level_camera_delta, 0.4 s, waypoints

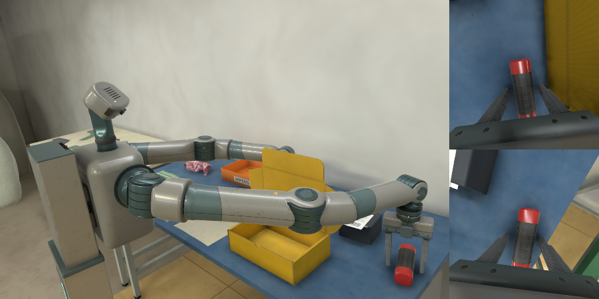R 485 728 904, 0 100 0, 86 0 -51, 81. L 160 726 1262, -11 99 -11, -71 -16 -69, 77. Base. Camera 751, -3 31 95, 99 11 0

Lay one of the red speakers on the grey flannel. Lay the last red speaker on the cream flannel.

R500500500500500500460 L500501501500501500460
